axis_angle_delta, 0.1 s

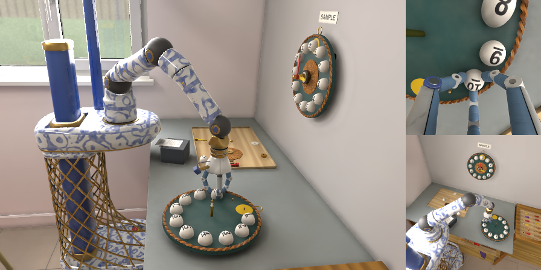R 434 -392 50, 1 -1 -100, 3 100 -1, 31, tips 0 -22 145, 21 12 145, -20 13 145. Base. Camera 259 -1326 660, 11 92 -38, 99 -11 3

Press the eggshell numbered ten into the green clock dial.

position: 0.0 0.0 0.0; rotation: 0.72 0.69 0.11 0.3; gripper: 3.2; thumb: 0.0 0.0 0.0; index: 0.1 0.1 0.0; middle: -0.1 0.1 0.0
base: 0.0 0.0 0.0
